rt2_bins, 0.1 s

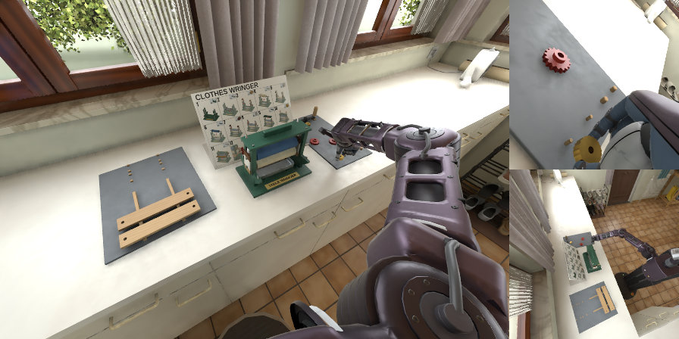R 457 -621 45, 0 0 -100, 17 -98 0, 11, tips 13 23 104, 13 56 105, 5 37 55, -8 33 49, -18 33 44. Base. Head -28 46. Camera 123 -42 559, 61 -32 -72, -47 -88 0

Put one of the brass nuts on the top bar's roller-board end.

0 128 128 150 128 128 128 255 128 128 128 128 128 128 128 128 127 128 128 128 128 129 127 128 128 128 128 128
